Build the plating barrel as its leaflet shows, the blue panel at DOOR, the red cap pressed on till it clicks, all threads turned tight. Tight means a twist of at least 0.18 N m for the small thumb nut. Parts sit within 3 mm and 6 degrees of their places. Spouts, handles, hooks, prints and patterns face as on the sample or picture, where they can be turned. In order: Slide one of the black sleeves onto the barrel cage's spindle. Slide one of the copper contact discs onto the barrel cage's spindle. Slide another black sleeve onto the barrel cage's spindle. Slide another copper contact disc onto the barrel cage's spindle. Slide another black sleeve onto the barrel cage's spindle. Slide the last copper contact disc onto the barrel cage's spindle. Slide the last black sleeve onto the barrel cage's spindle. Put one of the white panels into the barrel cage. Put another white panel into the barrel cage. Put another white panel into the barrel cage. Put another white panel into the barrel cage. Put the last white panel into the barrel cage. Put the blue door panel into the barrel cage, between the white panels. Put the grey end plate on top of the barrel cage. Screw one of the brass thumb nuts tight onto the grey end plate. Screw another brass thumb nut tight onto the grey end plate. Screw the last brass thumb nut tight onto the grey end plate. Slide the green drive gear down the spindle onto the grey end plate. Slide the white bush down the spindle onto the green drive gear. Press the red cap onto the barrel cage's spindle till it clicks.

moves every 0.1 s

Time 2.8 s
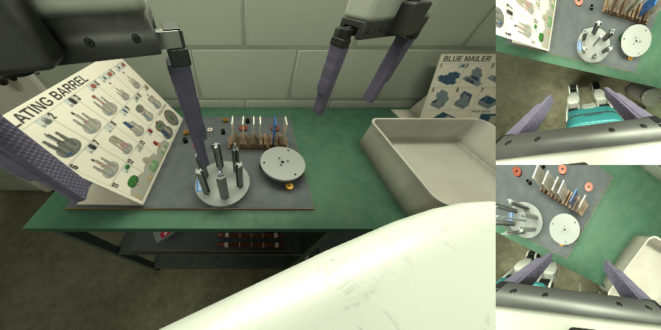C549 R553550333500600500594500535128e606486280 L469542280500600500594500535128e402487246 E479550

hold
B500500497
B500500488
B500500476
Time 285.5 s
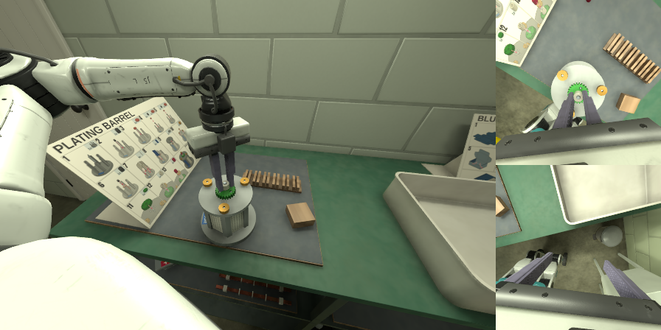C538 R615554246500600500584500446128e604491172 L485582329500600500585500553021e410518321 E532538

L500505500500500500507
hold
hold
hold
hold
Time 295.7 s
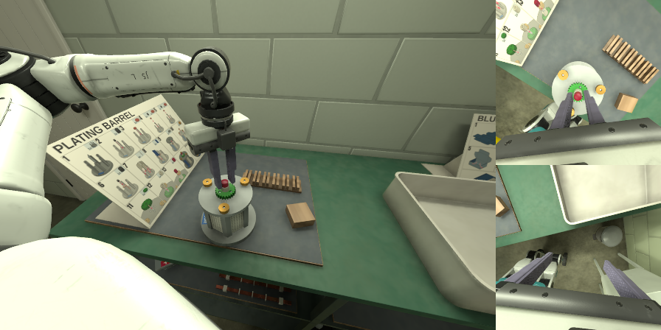C538 R615554246500600500584500446128e604491172 L485580329500600500584500554028e410518321 E532538

L499494500
L499487500500500500540
L495476499500500500540
L490467499500500500531
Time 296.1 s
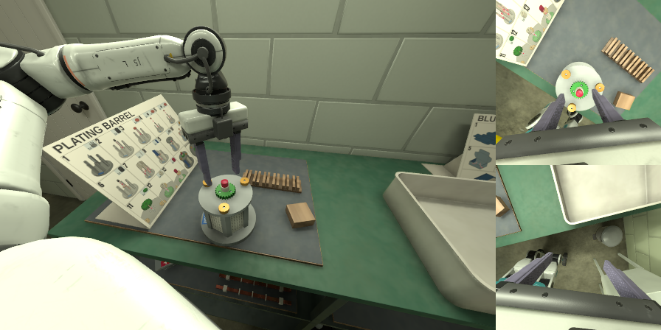C538 R615554246500600500584500446128e604491172 L483572329500600500584500554078e409516320 E532538

L481463499
L473463499e483496488
L469469499e481499487
L470478498
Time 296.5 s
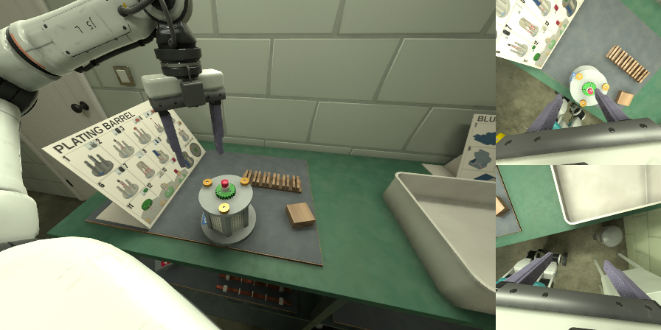C538 R615554246500600500584500446128e604491172 L471557329501600500584499554081e403515316 E532538

L479493499
L490505500
L497507500
hold
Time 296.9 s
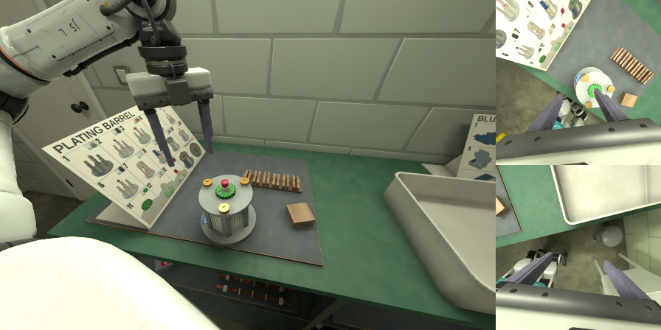C538 R615554246500600500584500446128e604491172 L467557328500600500584500554081e399518313 E532538

hold
hold
hold
hold
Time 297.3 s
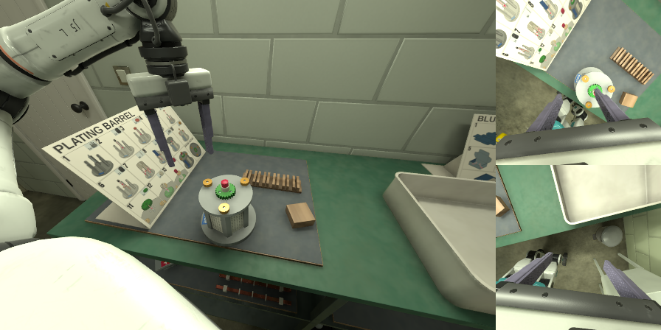C538 R615554246500600500584500446128e604491172 L467558329500600500584500554081e399518314 E532538

hold
hold
hold
hold
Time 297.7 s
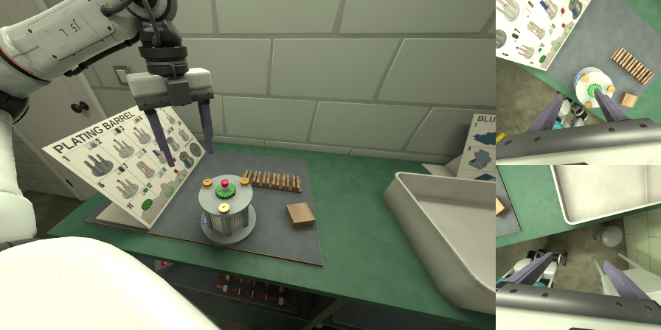C538 R615554246500600500584500446128e604491172 L467558329500600500584500554081e399518314 E532538

done
